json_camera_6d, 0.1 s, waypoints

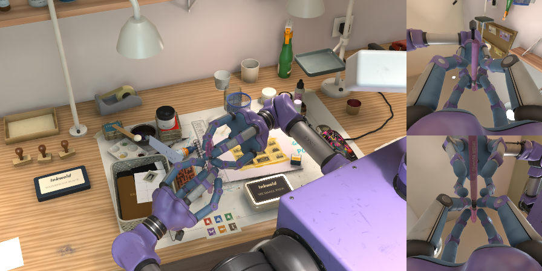R 24 45 1364, -72 42 -56, 50 -26 -83, 20, tips 0 -20 178, 19 0 178, 1 20 178, -21 -1 178. L 12 99 1390, 67 -64 38, -37 17 92, 43, tips 0 32 179, 32 0 179, 0 -31 178, -31 0 179. Camera 1946, -1 -76 -65
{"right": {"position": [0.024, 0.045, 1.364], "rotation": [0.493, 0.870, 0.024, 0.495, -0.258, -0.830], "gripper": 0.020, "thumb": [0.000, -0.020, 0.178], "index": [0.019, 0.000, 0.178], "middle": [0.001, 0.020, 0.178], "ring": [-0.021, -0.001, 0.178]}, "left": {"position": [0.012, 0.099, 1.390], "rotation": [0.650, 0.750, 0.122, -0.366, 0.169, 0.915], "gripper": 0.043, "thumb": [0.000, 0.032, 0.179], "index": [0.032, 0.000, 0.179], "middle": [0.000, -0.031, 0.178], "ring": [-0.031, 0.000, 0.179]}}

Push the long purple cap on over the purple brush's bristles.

{"right": {"position": [0.024, 0.045, 1.364], "rotation": [0.493, 0.870, 0.021, 0.495, -0.260, -0.829], "gripper": 0.004, "thumb": [0.000, -0.014, 0.175], "index": [0.011, -0.004, 0.174], "middle": [-0.003, 0.012, 0.174], "ring": [-0.012, 0.002, 0.174]}, "left": {"position": [0.012, 0.099, 1.390], "rotation": [0.582, 0.809, 0.087, -0.422, 0.209, 0.882], "gripper": 0.043, "thumb": [0.000, 0.031, 0.178], "index": [0.033, 0.000, 0.179], "middle": [0.001, -0.031, 0.178], "ring": [-0.031, 0.000, 0.179]}}
